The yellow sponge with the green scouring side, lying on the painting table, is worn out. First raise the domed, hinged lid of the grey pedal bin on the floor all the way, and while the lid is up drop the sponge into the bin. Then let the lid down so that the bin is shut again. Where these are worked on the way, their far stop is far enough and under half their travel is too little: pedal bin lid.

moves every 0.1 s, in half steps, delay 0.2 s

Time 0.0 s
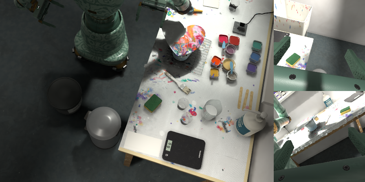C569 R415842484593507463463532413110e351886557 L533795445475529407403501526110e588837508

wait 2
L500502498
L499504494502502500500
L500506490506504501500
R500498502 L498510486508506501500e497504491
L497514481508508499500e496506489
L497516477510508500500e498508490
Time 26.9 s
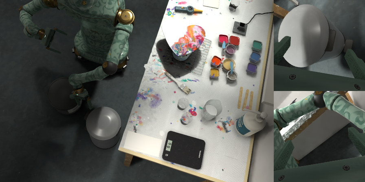C569 R412901477593508464464544418110e335930555 L440982402523577441425553540110e485895436

hold
hold
L500498500
hold
hold
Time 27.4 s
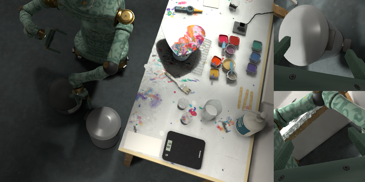C569 R412901477593509464464544418110e335930555 L440982402524577441425553540110e485895436

hold
hold
hold
hold
hold
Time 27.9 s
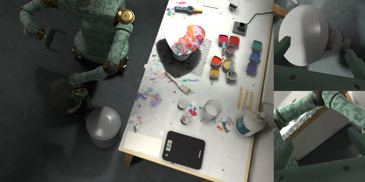C569 R412901477593509464464544418110e335930555 L440981402524577441425553540110e485895436

done
